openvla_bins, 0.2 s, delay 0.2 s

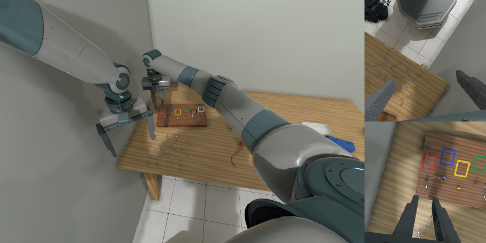R -125 -83 889, 1 72 70, 100 -3 3, 28. L -169 78 572, 0 71 70, -85 37 -37, 128. Camera 700, 0 -71 -70

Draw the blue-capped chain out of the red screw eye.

128 128 128 128 128 128 57 128 128 128 128 128 128 255
